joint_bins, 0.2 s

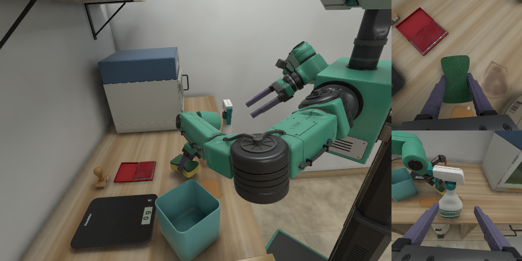R joints 74 24 -58 142 -132 95 60, 314 86 228, 62 54 -58, 66 -75 0, 80. L joints 62 90 -72 116 -111 58 36, 446 308 51, 47 3 -88, 7 -100 0, 44. Torso joints 796. Camera -11 706 536, 61 -62 -50, -73 -68 -6

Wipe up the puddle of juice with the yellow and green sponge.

128 128 128 128 128 128 128 255 121 162 123 158 130 111 126 134 128
